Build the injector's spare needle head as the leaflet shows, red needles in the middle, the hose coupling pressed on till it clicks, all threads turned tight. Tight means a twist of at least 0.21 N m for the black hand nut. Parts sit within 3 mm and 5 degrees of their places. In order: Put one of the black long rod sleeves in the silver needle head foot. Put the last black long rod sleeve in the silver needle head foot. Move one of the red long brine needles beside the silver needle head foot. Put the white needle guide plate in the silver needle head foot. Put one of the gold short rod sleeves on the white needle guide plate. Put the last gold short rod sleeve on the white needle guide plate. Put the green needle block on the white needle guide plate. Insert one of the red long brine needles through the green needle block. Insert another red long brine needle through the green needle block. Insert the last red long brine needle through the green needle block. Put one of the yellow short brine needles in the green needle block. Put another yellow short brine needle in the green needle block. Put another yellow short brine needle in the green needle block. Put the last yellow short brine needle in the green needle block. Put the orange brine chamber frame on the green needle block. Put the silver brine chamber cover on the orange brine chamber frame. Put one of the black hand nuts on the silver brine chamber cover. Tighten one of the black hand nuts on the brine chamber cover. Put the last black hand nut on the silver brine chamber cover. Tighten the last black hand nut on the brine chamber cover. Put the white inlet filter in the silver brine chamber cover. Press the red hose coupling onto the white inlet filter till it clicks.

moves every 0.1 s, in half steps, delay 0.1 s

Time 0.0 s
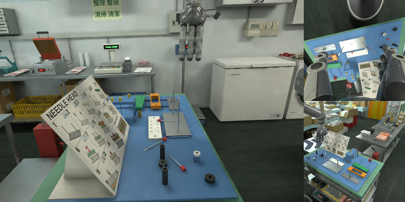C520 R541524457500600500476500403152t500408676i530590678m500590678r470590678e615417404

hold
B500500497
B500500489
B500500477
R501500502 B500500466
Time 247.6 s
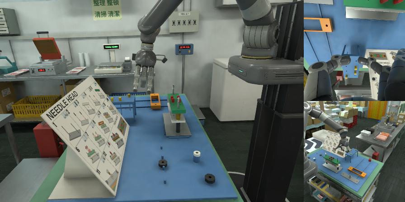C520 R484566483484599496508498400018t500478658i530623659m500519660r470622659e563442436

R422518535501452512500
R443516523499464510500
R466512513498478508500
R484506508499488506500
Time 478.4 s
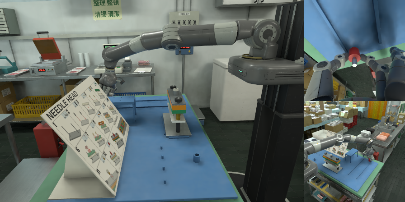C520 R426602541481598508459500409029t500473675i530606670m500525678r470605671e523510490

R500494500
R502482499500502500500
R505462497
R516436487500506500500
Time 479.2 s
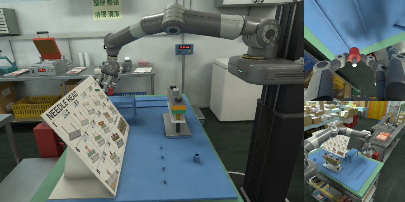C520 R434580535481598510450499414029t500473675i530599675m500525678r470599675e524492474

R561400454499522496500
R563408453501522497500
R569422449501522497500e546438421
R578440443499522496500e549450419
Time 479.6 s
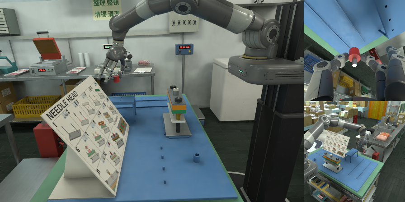C520 R448560525482598513436499423029t500473675i530599675m500525678r470599675e532472456

R583458437499524496500e557454416
R591478432501524497500
R598492427501522497500
R601498425501522497500
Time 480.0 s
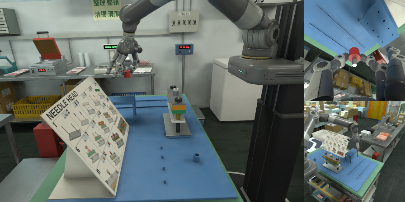C520 R467552511485598516424499435029t500473675i530599675m500525678r470599675e545461437

R601500425501522497500
R601500425501522497500
R601500425499522496500
R600500423499522496500
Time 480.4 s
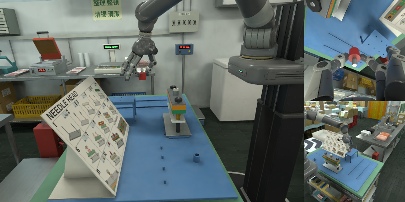C520 R489552494488598518414499448029t500473675i530599675m500525678r470599675e563455420

R599500424501522497500
R596500428501522497500
R589500435501520497500
R576500444501518497500
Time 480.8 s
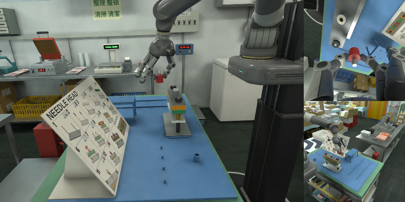C520 R510552478491598519407499463029t500473675i530599675m500525678r470599675e585452406

R561500454501514497500
R543500467499510498500
R525500481499506498500
R513500491
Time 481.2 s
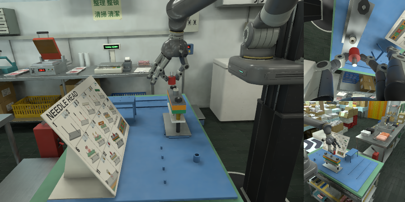C520 R522552469493598520404499472029t500473675i530599675m500525678r470599675e602453400

R505500497
hold
R500500500499502498500
hold
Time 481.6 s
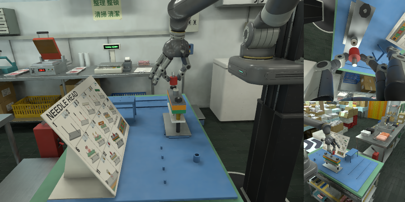C520 R523552469494598520404500472029t500473675i530599675m500525678r470599675e603453400

hold
hold
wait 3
R504502492501500502500
R508504483
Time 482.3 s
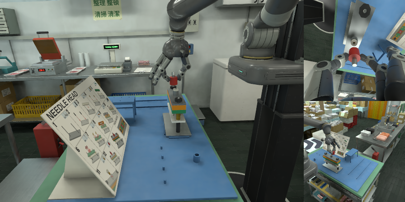C520 R523552469494598520404500473029t500473675i530599675m500525678r470599675e603453400

R510508476501498504500
R509514474499498506500
R508512483
R504508492
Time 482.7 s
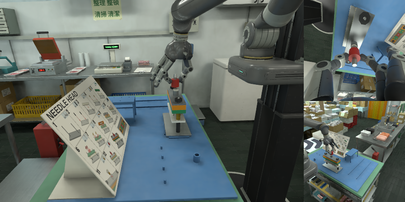C520 R525554464491598520404497472029t500473675i530599675m500525678r470599675e608454398

hold
R500502500
hold
hold
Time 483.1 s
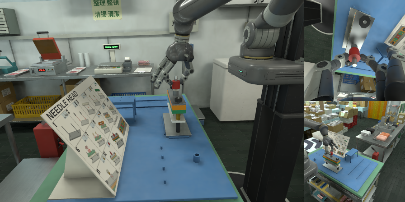C520 R526555463491598520404497472029t500473675i530599675m500525678r470599675e609454398

hold
R500500500
R500502500
R500506500
R501508502
R501508502
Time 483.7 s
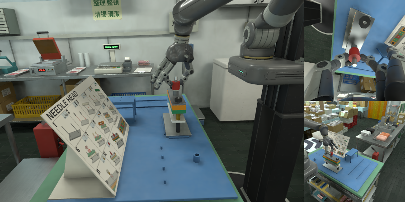C520 R526556463491598520404497472029t500473675i530599675m500525678r470599675e609455398

R500508500
R500510500
R500510500
R500508500
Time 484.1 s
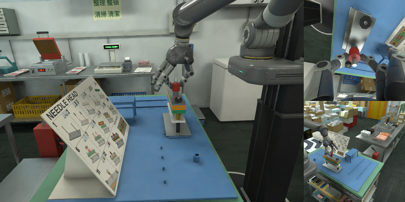C520 R526558463491598520404497472029t500473675i530599675m500525678r470599675e608455397

R500506500
hold
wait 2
R500502500t500522492m500466485r500499500
R500506500t500523491m500464483
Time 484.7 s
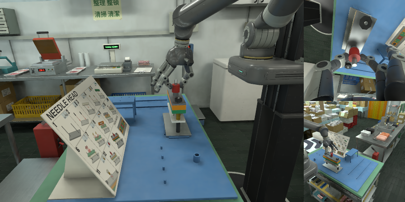C520 R526559463491598520404497472029t500473675i530599675m500525678r470599675e608456397

R500510500i500499500r500498500
R500514500t500523491r500497501
R500520500
R500522500i500497501r500498501
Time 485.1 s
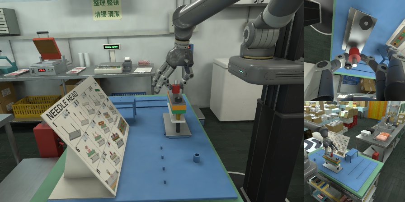C520 R526561463491598520404497472028t500473675i530598675m500525677r470596675e607456397

R500522500
R500526500
R500526500500500500500
R500520500
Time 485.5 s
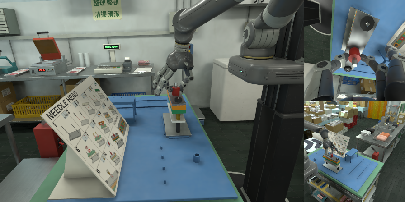C520 R526564463491598520404497472028t500474675i530596676m500525677r470595676e605457396

hold
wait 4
R500516500
R500514500
R500508500
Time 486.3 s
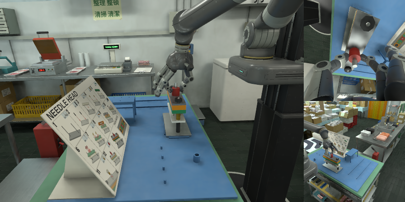C520 R526564463491598520404496472028t500474674i530596676m500525677r470595676e606457396

R500502500
R500498500
R500496500
R500496500
hold
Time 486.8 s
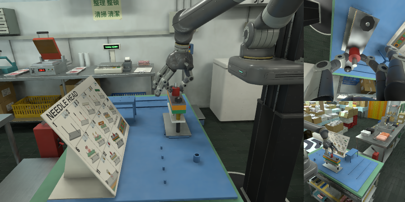C520 R526564463491598520404497472028t500473675i530596676m500525677r470595676e606457397

hold
hold
hold
R500500500
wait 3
Rt500514495m500477492
Rt500502499m500496499
Rt500499500m500501500
Rt500498500m500502500
Rt500497500m500503500
Rt500494500i500505497m500506500r500505497
Rt500487500i500516491m500512500r500516491
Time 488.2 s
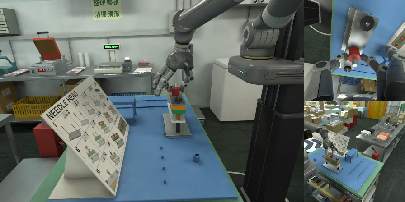C520 R526564463491598520404497472034t500470675i530596676m500528677r470595676e606457397

Rt500490501i500517490r500520488
Ri500516490r500519488
Ri500513491r500515490
Ri500510492
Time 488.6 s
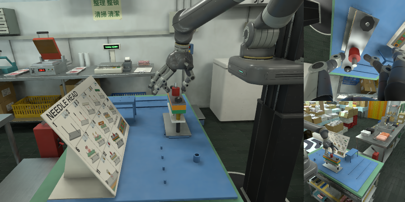C520 R526564463491598520404497472056t500460676i530613666m500539677r470614665e606457397

Rt500499500i500507494m500500501r500505496
R500496500i500504496r500502498
R500488500i500503498
R503476501r500501499
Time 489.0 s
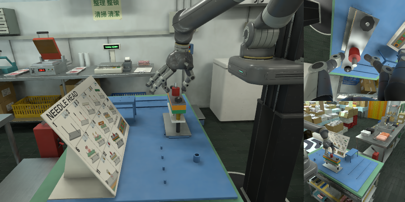C520 R526563463491598520404497472058t500459676i530623658m500540678r470623658e606457397

R507462500r500501499
R517448501
R532440500
R544438502
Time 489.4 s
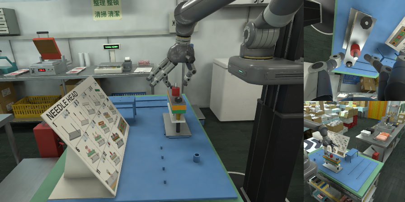C520 R527555463491598520404496472058t500459676i530625657m500540678r470624657e611454398

R552438502
R550444503
R543456503e549518491
R533466502e533534481
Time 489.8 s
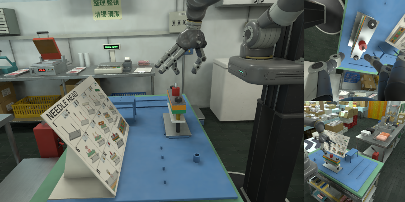C520 R538542463490598519404496472058t500459676i530625657m500540678r470624657e627451400

R522478500e517530482
R512488499e507518488
Re498508494
hold
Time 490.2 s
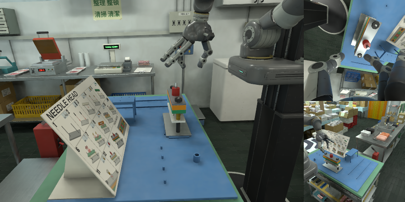C520 R543536463490598520404496472058t500459676i530625657m500540678r470624657e632457397

hold
hold
hold
hold
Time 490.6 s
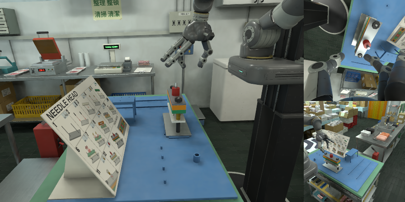C520 R543536463491598520404497472058t500459676i530625657m500540678r470624657e632457396

hold
hold
hold
hold
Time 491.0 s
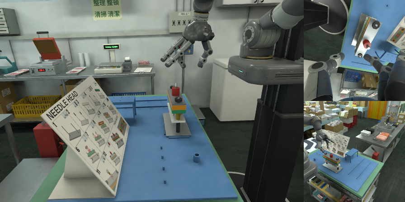C520 R543536463491598520404497472058t500459676i530625657m500540678r470624657e632457396

hold
hold
hold
hold
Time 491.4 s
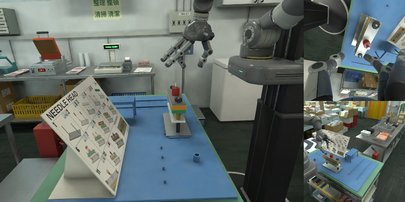C520 R543536463491598520404497472058t500459676i530625657m500540678r470624657e632457396

done
